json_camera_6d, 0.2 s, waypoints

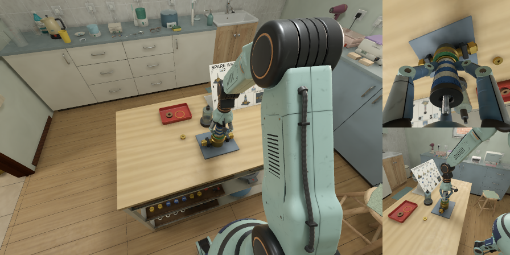R 142 13 806, 0 63 78, -84 -42 34, 36, tips 0 -26 146, 23 13 146, -23 13 146. Base. Camera 1553, 0 -63 -77
{"arm": {"position": [0.142, 0.013, 0.806], "rotation": [-0.539, 0.655, -0.530, -0.842, -0.417, 0.342], "gripper": 0.036, "thumb": [0.000, -0.026, 0.146], "index": [0.023, 0.013, 0.146], "middle": [-0.023, 0.013, 0.146]}, "base": [0.000, 0.000, 0.000]}

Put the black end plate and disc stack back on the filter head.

{"arm": {"position": [0.142, 0.013, 0.806], "rotation": [-0.539, 0.655, -0.530, -0.842, -0.417, 0.342], "gripper": 0.038, "thumb": [0.000, -0.028, 0.146], "index": [0.025, 0.014, 0.146], "middle": [-0.025, 0.014, 0.146]}, "base": [0.000, 0.000, 0.000]}
